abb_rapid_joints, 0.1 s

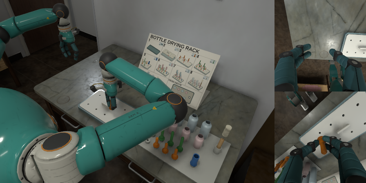R joints 106 51 -66 115 92 -94 32, 427 -60 884, -1 2 -100, 57 82 1, 7, tips 0 -10 145, 12 14 146, -12 14 146. L joints 98 79 -52 97 -83 104 -48, 522 314 963, 0 1 -100, 0 -100 -1, 49, tips 0 33 145, 12 -33 146, -12 -33 147. Torso joints 389. Base. Camera -6 -512 1508, 61 44 -66, 60 -80 1
T_ROB_R: MoveAbsJ [105.7,51.1,-65.5,114.8,92.4,-94.0,32.0], vmax, fine, tool0;
T_ROB_R: g_MoveTo 6.8;
T_ROB_R: Set_thumb [0.0,-10.2,145.5];
T_ROB_R: Set_index [11.5,13.6,146.5];
T_ROB_R: Set_middle [-11.5,13.8,146.5];
T_ROB_L: MoveAbsJ [98.0,79.0,-51.8,96.5,-83.4,104.0,-47.6], vmax, fine, tool0;
T_ROB_L: g_MoveTo 48.9;
T_ROB_L: Set_thumb [0.0,33.4,145.0];
T_ROB_L: Set_index [11.5,-32.6,146.4];
T_ROB_L: Set_middle [-11.5,-32.6,146.7];
Set_torso [389.3];
Set_base [0.0,0.0,0.0];

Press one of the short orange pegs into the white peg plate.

T_ROB_R: MoveAbsJ [107.2,42.0,-67.3,109.4,89.8,-93.6,35.4], vmax, fine, tool0;
T_ROB_R: g_MoveTo 0.0;
T_ROB_R: Set_thumb [0.0,1.5,140.2];
T_ROB_R: Set_index [11.5,4.7,143.4];
T_ROB_R: Set_middle [-11.5,4.7,143.4];
T_ROB_L: MoveAbsJ [98.0,79.0,-51.8,96.7,-83.6,104.1,-47.3], vmax, fine, tool0;
T_ROB_L: g_MoveTo 49.5;
T_ROB_L: Set_thumb [0.0,33.7,144.8];
T_ROB_L: Set_index [11.5,-32.7,146.3];
T_ROB_L: Set_middle [-11.5,-32.7,146.6];
Set_base [0.1,-0.1,0.0];
